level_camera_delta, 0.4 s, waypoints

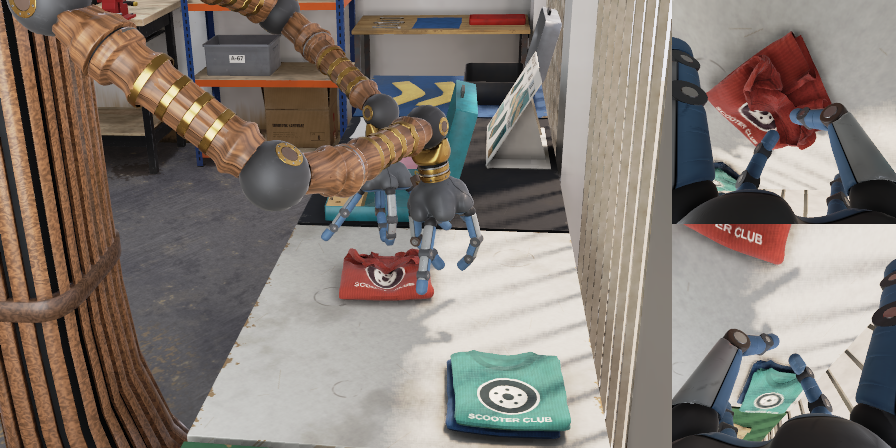R 200 766 1610, 17 98 -2, 88 -16 -45, 26, tips 0 -23 179, 146 0 158, 0 23 178, -146 0 157. L 89 824 1878, 3 97 -25, -17 25 95, 30, tips 0 25 179, 141 0 162, 0 -24 179, -141 0 162. Base. Camera 911, -1 39 92, 100 3 0

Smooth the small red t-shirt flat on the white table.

R500500500500500500501i499500500m500500500r500500500 L484493492506450500499t500499500i505500495m500500500r498500499 B500500500
